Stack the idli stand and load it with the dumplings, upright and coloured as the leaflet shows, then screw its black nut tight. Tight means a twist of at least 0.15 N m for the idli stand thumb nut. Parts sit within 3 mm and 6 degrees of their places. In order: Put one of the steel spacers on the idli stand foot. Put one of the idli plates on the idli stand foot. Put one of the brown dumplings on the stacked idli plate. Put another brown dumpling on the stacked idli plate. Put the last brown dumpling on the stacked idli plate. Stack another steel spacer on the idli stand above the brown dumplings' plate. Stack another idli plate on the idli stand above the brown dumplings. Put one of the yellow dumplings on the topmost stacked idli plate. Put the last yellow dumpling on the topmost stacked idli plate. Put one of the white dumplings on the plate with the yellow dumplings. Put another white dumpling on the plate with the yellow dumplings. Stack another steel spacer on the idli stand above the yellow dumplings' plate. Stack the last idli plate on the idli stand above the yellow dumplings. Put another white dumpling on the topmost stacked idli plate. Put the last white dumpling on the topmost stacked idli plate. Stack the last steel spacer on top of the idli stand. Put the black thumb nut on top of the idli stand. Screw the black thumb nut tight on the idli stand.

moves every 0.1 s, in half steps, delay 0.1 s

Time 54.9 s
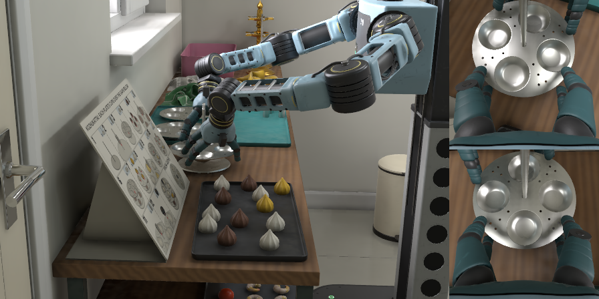C518 R486632683497582443400500506112t519434631i519566632m481563632r481436632e545582766 L491632649483582555596500529112t519566631i519434631m481435632r481566631e563572578

R502454518 L505454485
R502472511
hold
hold
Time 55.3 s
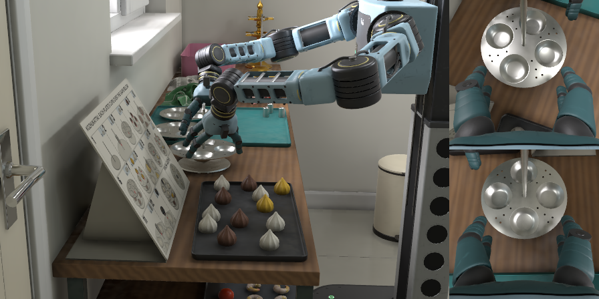C518 R487626686497582443400500506112t519434631i519566632m481566631r481434631e545580770 L492626646483582555596500529112t519566631i519434631m481434631r481566631e565569576

hold
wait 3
R503498503 L503498503
R502498505 L502498505
hold
